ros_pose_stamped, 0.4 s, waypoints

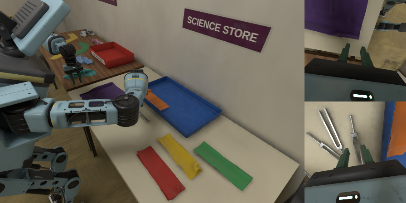R 574 -201 57, 0 0 -100, 100 -2 0, 37. L 388 225 100, -2 -14 -99, -100 6 1, 32. Base. Camera 105 -842 714, 53 58 -62, 75 -66 2
right_pose: {position: {x: 0.5743, y: -0.2014, z: 0.0573}, orientation: {x: 0.713, y: 0.701, z: 0.001, w: 0.001}}
right_gripper: {position: 0.0367}
left_pose: {position: {x: 0.3883, y: 0.2246, z: 0.1004}, orientation: {x: 0.682, y: -0.728, z: 0.045, w: 0.054}}
left_gripper: {position: 0.0325}
base: {forward: 0.0000, left: 0.0000, turn_left: 0.000}

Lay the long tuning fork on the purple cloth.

right_pose: {position: {x: 0.5750, y: -0.2083, z: 0.0200}, orientation: {x: 0.724, y: 0.690, z: 0.005, w: 0.002}}
right_gripper: {position: 0.0337}
left_pose: {position: {x: 0.3885, y: 0.2246, z: 0.1004}, orientation: {x: 0.682, y: -0.728, z: 0.049, w: 0.055}}
